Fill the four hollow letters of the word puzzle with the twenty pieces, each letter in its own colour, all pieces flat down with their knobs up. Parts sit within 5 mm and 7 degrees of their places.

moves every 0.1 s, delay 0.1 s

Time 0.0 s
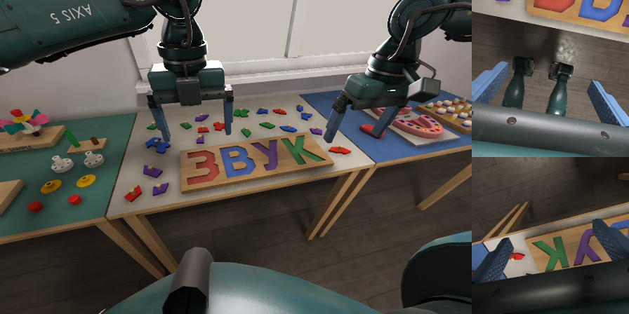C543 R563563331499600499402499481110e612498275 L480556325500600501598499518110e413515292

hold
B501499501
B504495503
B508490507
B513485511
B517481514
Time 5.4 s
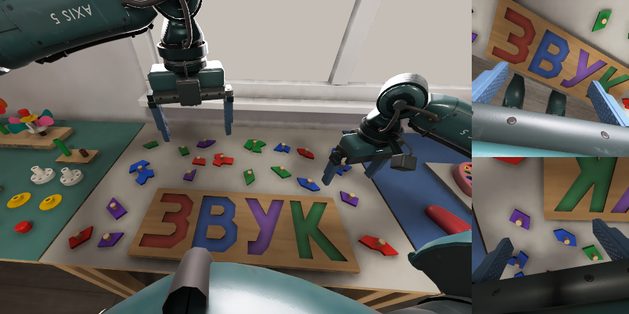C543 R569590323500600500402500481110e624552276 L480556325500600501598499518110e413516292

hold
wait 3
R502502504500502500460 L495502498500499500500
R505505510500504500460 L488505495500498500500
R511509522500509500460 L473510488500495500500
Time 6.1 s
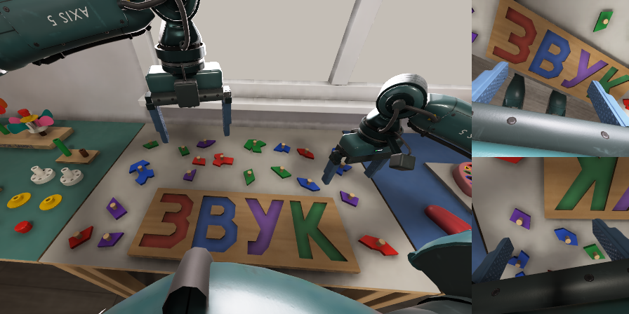C543 R569590325500600500401500483105e624552276 L479556324500600501598499519110e412516292

R517512535500514500460 L458513482500492500500
R522515545500518500460 L445517476500490500500
R524518549500520500460 L439520474499489500500
R526520552500522499460 L436522472499489500500
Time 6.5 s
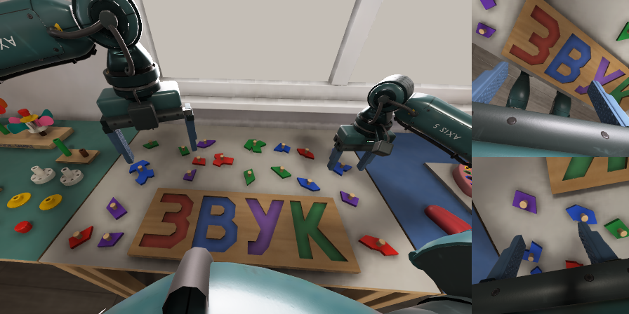C543 R577596340499600499400499505069e621556280 L460563316501600501595499531110e396520284

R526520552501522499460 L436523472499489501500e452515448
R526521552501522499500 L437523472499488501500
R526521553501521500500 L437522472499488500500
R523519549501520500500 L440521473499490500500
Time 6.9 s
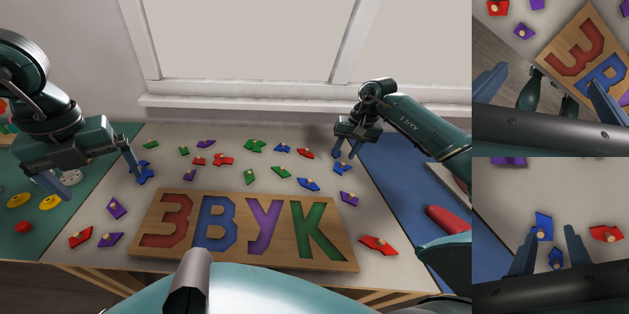C543 R588605363500600499407500537033e612563291 L432572304501600501588499547110e374527262

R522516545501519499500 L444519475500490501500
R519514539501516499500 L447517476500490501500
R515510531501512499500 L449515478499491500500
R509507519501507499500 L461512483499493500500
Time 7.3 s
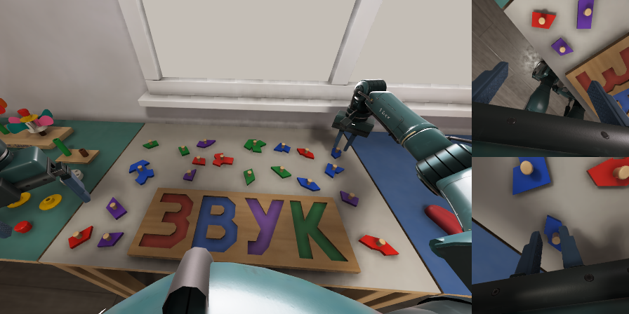C543 R597613381500600499420500560025e598562305 L408580293501600501580499560110e365536235

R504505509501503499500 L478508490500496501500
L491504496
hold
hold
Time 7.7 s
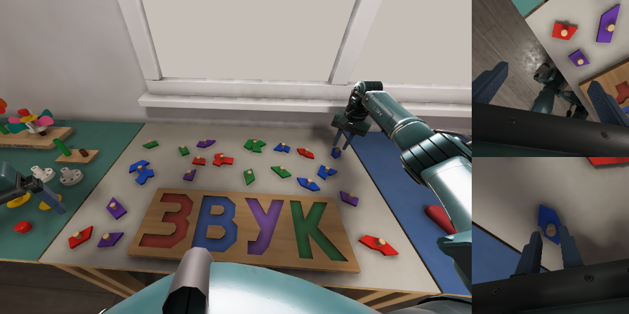C543 R599614384500600499422501563025e592560310 L399583290500600500577500564110e364538223

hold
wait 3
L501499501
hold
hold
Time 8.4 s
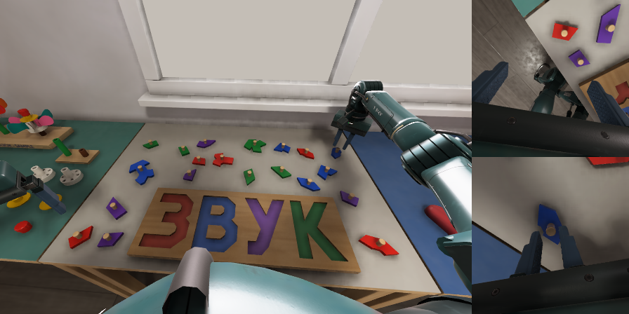C543 R599614384501600500422501563025e593560310 L399583290500600500577500564110e364538224

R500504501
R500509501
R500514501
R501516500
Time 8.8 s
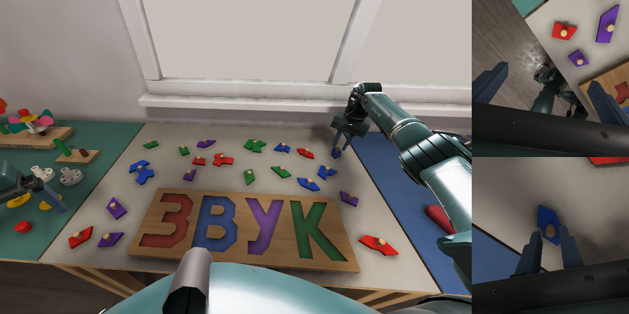C543 R599616384500600500422501563025e592560310 L399583290500600500577500564110e364538224

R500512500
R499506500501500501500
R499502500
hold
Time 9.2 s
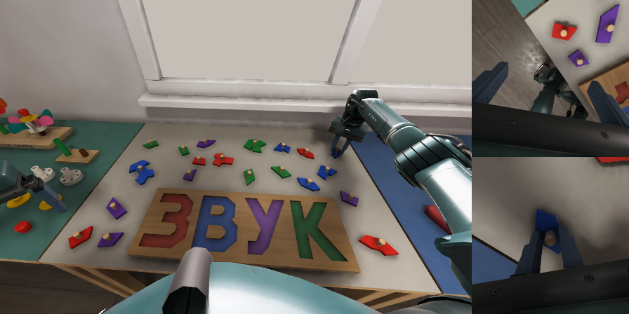C543 R599621384500600500422500563025e591562310 L399583290500600500577500564110e364538224

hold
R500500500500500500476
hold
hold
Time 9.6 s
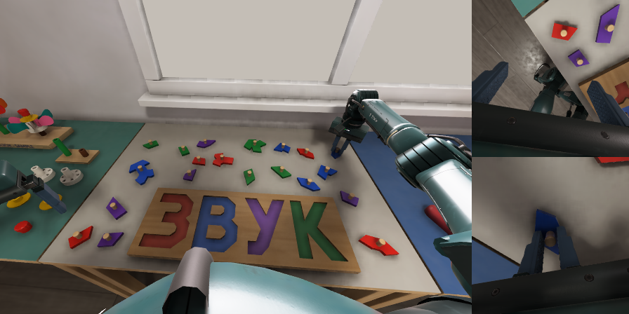C543 R599621384500600500422500563015e591562310 L399583290500600500577500564110e364538224

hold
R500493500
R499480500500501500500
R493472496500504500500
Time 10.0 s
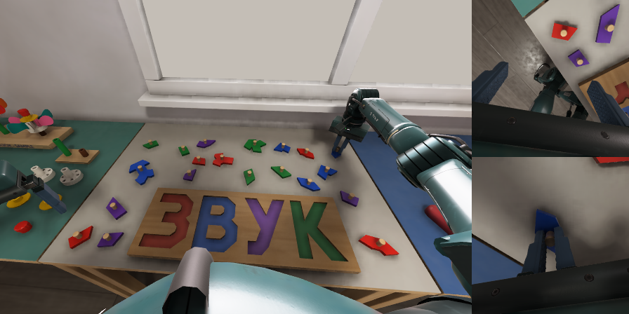C543 R599619384500600500423500563013e592562309 L399583290500600500577500564110e364538224

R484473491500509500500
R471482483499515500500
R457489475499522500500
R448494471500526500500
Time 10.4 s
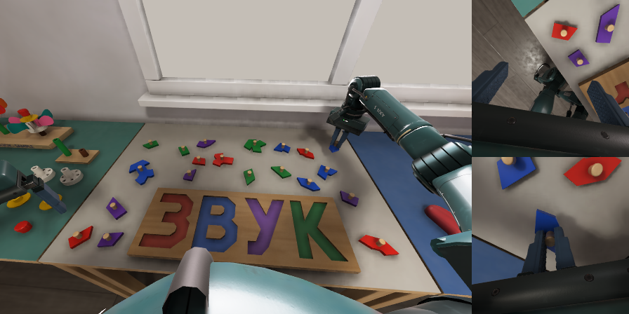C543 R589609379500600500434500575013e597562306 L399583290500600500577500564110e364538224

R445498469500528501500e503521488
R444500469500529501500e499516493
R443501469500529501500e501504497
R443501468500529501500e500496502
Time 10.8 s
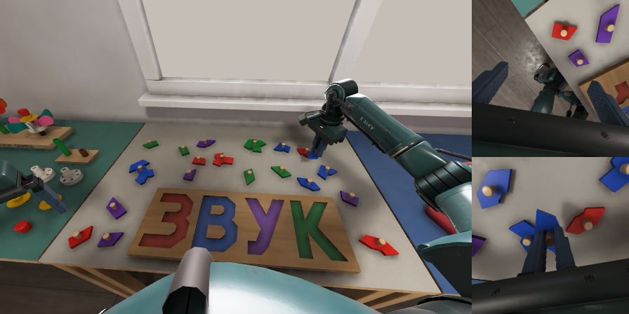C543 R566608366501600501471500596013e600569301 L399583290500600500577500564110e364538224

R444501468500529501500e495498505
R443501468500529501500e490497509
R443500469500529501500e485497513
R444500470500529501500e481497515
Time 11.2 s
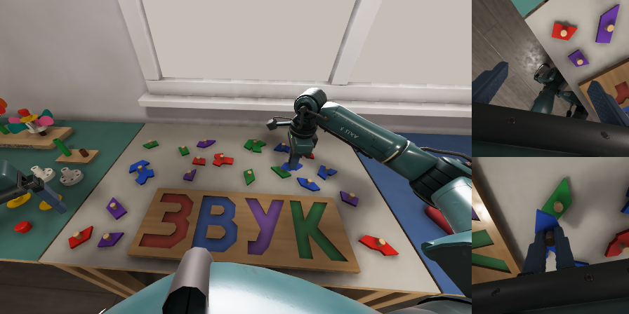C543 R542608352501600501513499599013e598568303 L399583290500600500577500564110e364538224

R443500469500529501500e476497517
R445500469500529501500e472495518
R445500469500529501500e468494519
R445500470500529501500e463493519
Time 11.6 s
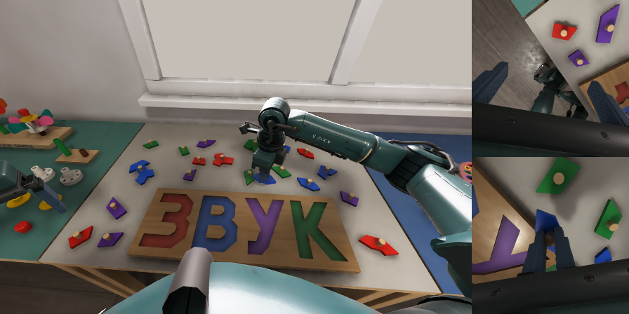C543 R518608338500600500553499585013e588566310 L399583290500600500577500564110e364538224

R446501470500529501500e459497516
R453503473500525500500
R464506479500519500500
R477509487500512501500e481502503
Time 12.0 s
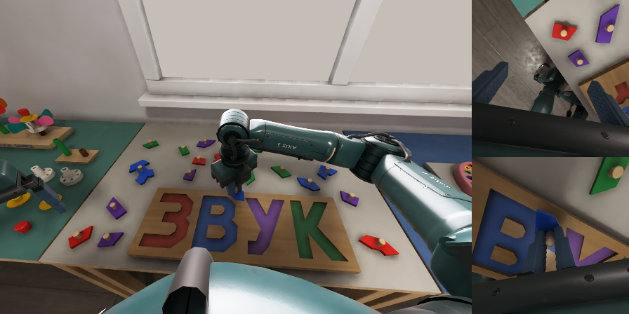C543 R496609326501600500581499559013e571565317 L399583290500600500577500564110e364538224

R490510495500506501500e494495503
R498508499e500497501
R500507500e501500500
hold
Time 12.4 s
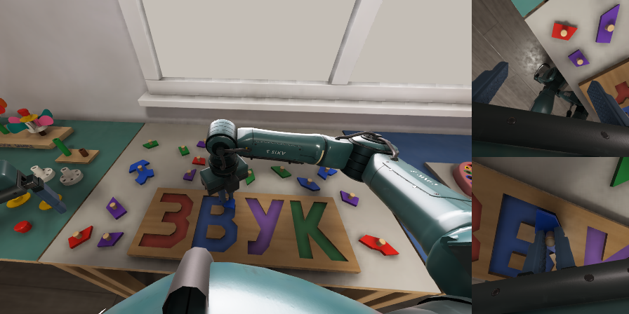C543 R492613324500600500586500552013e566566318 L399583290500600500577500564110e364538224

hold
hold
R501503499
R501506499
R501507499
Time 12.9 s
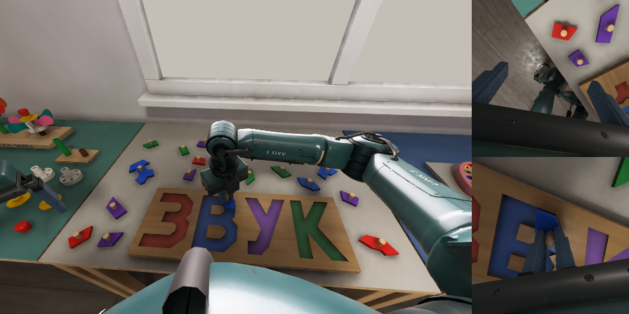C543 R492614324500600500586500552013e566566318 L399583290500600500577500564110e364538224

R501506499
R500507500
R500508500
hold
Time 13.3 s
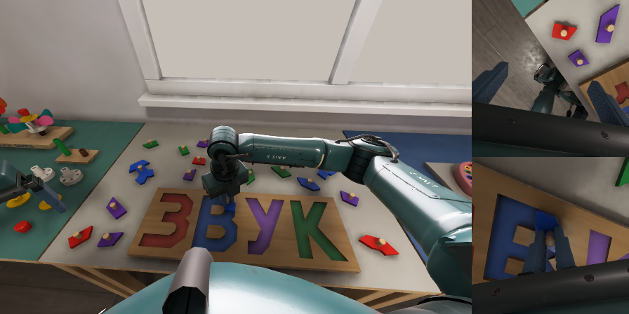C543 R492616323500600500586500552013e567567317 L399583290500600500577500564110e364538224

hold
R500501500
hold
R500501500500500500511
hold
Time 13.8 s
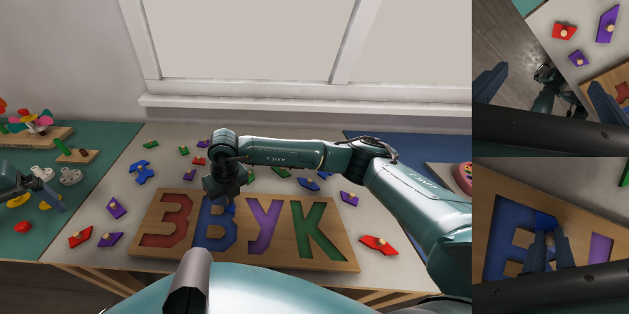C543 R492618323500600500586500552013e567567317 L399583290500600500577500564110e364538224

hold
hold
R500499500
R500489501
R502477502500499500500
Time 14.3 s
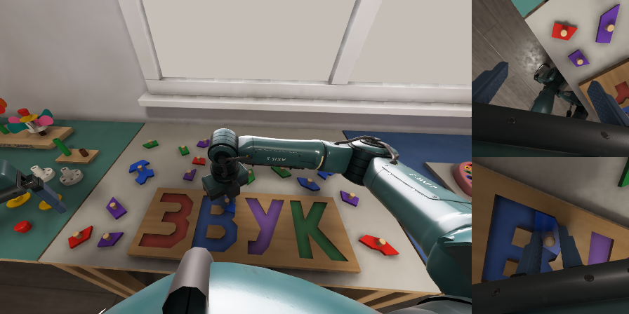C543 R492618323500600500585500552024e567567317 L399583290500600500577500564110e364538224

R510475508500495500500
R521481517500490500500
R534489527500484500500
R544494535499480499500
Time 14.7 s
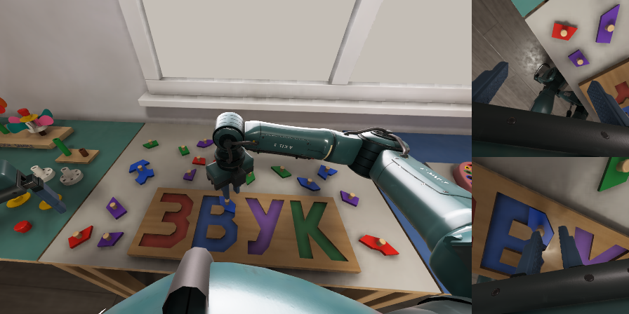C543 R497609327500600500581500558024e571562318 L399583290500600500577500564110e364538224

R549497539499478499500
R551499540500477500500
R551500540500476500500
R551500540500476500500
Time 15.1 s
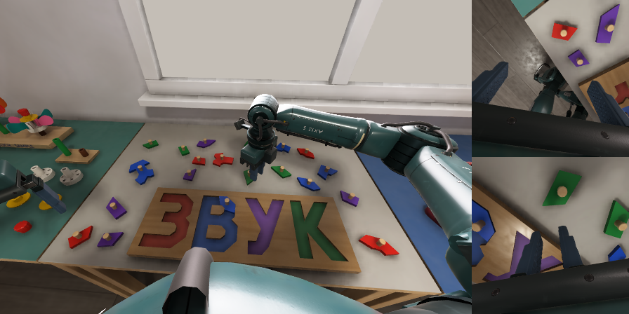C543 R517607343500600500559500581024e586557314 L399583290500600500577500564110e364538224

R551500540500476500500
R550500540500476500500
R551500541500475499500
R550501540500476499500
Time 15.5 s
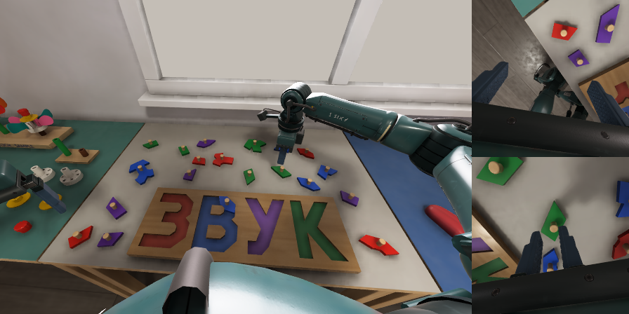C543 R539607361500600499527501596024e595554310 L399583290500600500577500564110e364538224

R550503539500476500500
R547506537500477500500
R538510530501482499500
R526513522501487499500
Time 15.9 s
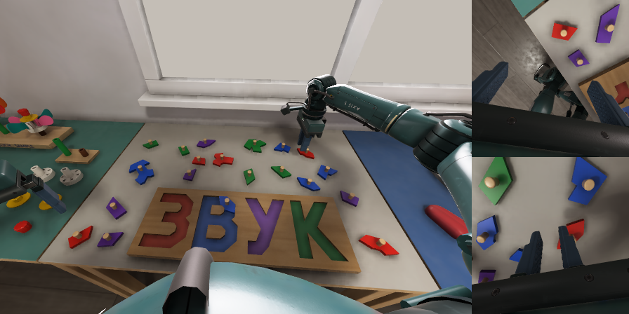C543 R561609377499600499493501600024e594552311 L399583290500600500577500564110e364538224

R513512512500492500500
R504509504
R500505501
R500502500501500499500
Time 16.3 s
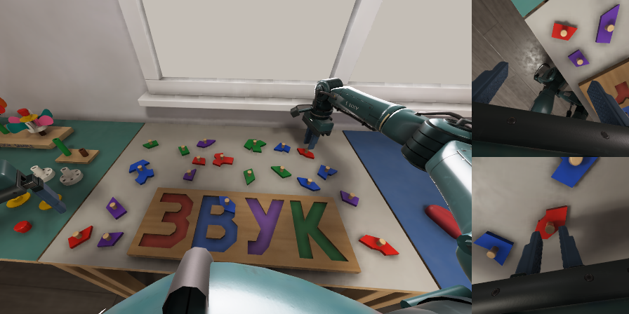C543 R568613383499600499481501598024e591553312 L399583290500600500577500564110e364538224

hold
hold
R500505500
R500510499
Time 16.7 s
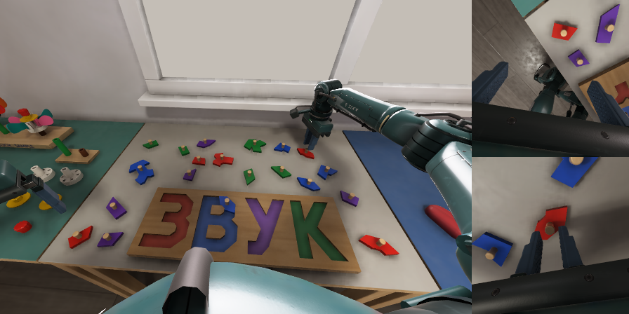C543 R568614383500600500481500598024e591553312 L399583290500600500577500564110e364538224

R500515499
R500517500
R500513500
R500508500
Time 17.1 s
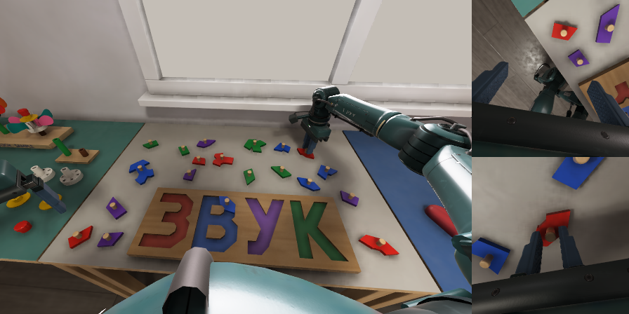C543 R568620383500600500481500598024e590556312 L399583290500600500577500564110e364538224

hold
R500502500
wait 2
R500502500500500500476
hold
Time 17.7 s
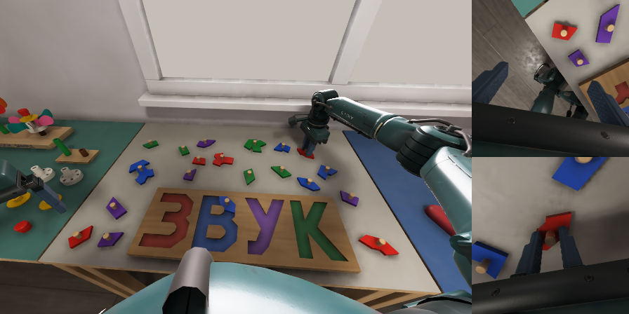C543 R568621383500600500481500598024e590556312 L399583290500600500577500564110e364538224

hold
hold
R500494500
R499478500
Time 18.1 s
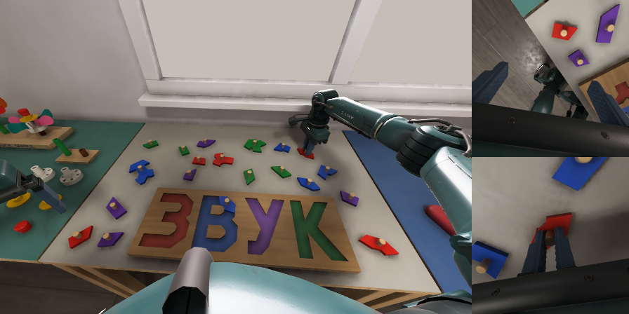C543 R568621383500600500481500598013e590556312 L399583290500600500577500564110e364538224

R493467497
R483467491
R469476484
R457483477500499500500
